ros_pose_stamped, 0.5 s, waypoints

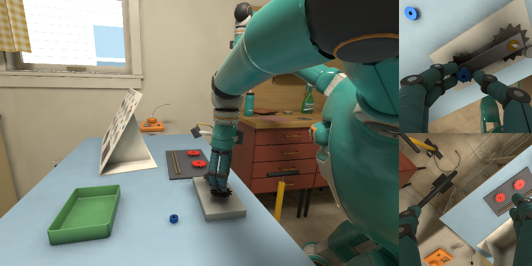R 478 -167 341, 0 0 -100, 0 100 0, 126, tips 0 -75 146, 12 74 147, -12 74 147. L 386 287 76, 0 0 -100, 4 -100 0, 22, tips 0 20 146, 12 -19 146, -12 -19 147. Base. Camera 253 725 318, 40 -88 -26, -91 -42 3
right_pose: {position: {x: 0.4783, y: -0.1669, z: 0.3412}, orientation: {x: 0.000, y: 1.000, z: 0.001, w: 0.002}}
right_gripper: {position: 0.1261}
right_thumb: {thumb_x: 0.0000, thumb_y: -0.0749, thumb_z: 0.1456}
right_index: {index_x: 0.0115, index_y: 0.0736, index_z: 0.1467}
right_middle: {middle_x: -0.0115, middle_y: 0.0736, middle_z: 0.1467}
left_pose: {position: {x: 0.3856, y: 0.2869, z: 0.0755}, orientation: {x: 1.000, y: 0.020, z: 0.002, w: 0.000}}
left_gripper: {position: 0.0220}
left_thumb: {thumb_x: 0.0000, thumb_y: 0.0200, thumb_z: 0.1458}
left_index: {index_x: 0.0115, index_y: -0.0192, index_z: 0.1465}
left_middle: {middle_x: -0.0115, middle_y: -0.0190, middle_z: 0.1465}
base: {forward: 0.0000, left: 0.0000, turn_left: 0.000}

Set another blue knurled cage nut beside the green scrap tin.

right_pose: {position: {x: 0.4783, y: -0.1668, z: 0.3411}, orientation: {x: 0.000, y: 1.000, z: 0.001, w: 0.001}}
left_pose: {position: {x: 0.3839, y: 0.2882, z: 0.0752}, orientation: {x: 0.893, y: -0.450, z: 0.003, w: 0.000}}
left_gripper: {position: 0.0222}
left_thumb: {thumb_x: 0.0000, thumb_y: 0.0203, thumb_z: 0.1457}
left_index: {index_x: 0.0115, index_y: -0.0193, index_z: 0.1464}
left_middle: {middle_x: -0.0115, middle_y: -0.0193, middle_z: 0.1465}
base: {forward: -0.0002, left: 0.0000, turn_left: 0.000}
